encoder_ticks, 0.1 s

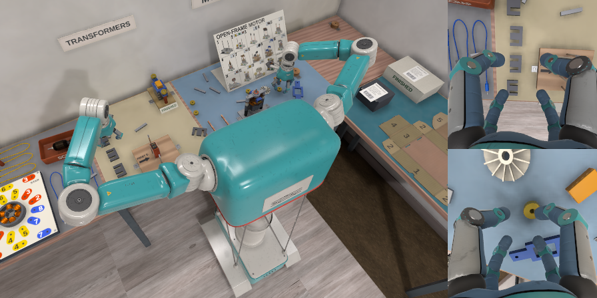R joints 76 84 -81 115 -87 73 -36, 413 -368 45, 1 1 -100, -13 -99 -1, 45, tips 0 -29 123, 29 0 123, 0 29 123, -29 0 123. L joints 97 115 -79 124 -78 79 -9, 373 461 230, 32 3 -95, 73 -64 22, 60, tips 0 37 123, 37 0 123, 0 -37 123, -37 0 123. Torso joints 366. Base. Camera -385 391 1128, 47 -26 -84, -47 -88 1
2910,3005,1124,3355,1057,2877,1639,45,0,-29,123,29,0,123,0,29,123,-29,0,123,3156,3356,1145,3457,1161,2950,1945,60,0,37,123,37,0,123,0,-37,123,-37,0,123,366,0,0,2048

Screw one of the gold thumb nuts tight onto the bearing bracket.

2909,3000,1124,3346,1057,2877,1635,44,0,-28,123,27,0,123,0,27,123,-27,0,123,3156,3356,1145,3457,1161,2950,1945,60,0,38,124,37,0,123,0,-37,123,-37,0,123,366,0,0,2048
